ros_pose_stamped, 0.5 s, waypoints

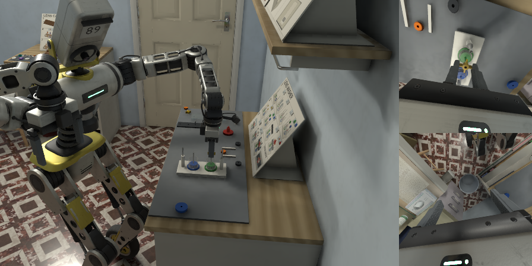R 278 -292 1080, 0 0 -100, 0 100 0, 110. L 466 196 861, 0 0 -100, 41 -91 0, 29. Base. Camera 922 -746 1539, -41 76 -50, 87 49 2
right_pose: {position: {x: 0.2777, y: -0.2923, z: 1.0797}, orientation: {x: 0.001, y: 1.000, z: 0.000, w: 0.000}}
right_gripper: {position: 0.1100}
left_pose: {position: {x: 0.4659, y: 0.1961, z: 0.8612}, orientation: {x: 0.978, y: 0.210, z: -0.001, w: 0.001}}
left_gripper: {position: 0.0286}
base: {forward: 0.0000, left: 0.0000, turn_left: 0.000}

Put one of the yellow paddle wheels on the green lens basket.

left_pose: {position: {x: 0.4657, y: 0.1961, z: 0.8477}, orientation: {x: 0.978, y: 0.210, z: 0.000, w: 0.001}}
left_gripper: {position: 0.0206}
base: {forward: 0.0000, left: 0.0000, turn_left: -0.001}
